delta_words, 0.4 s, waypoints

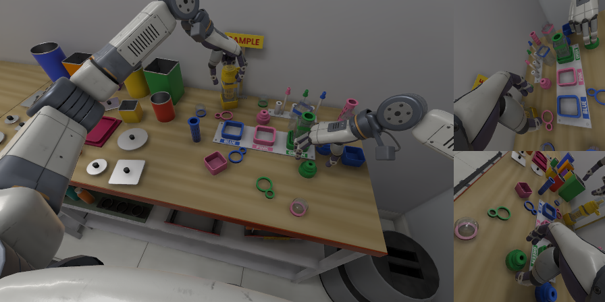R 244 463 338, 0 100 0, -92 0 40, 67, tips 15 6 124, 24 88 126, 7 88 125, -10 40 66, -21 39 60. L 1 339 540, 0 100 0, -96 0 -29, 54, tips 15 -12 124, 23 -81 125, 7 -81 125, -10 -40 66, -21 -39 60. Base. Camera 532, 0 79 62, 100 0 0

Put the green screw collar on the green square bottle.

R down 38 close 9t500505500i500496500m500495500r500500500l501500499 L right 1 up 1 tipaway 0 close 1t500500500m500499500r500500499l501500499 B500500500
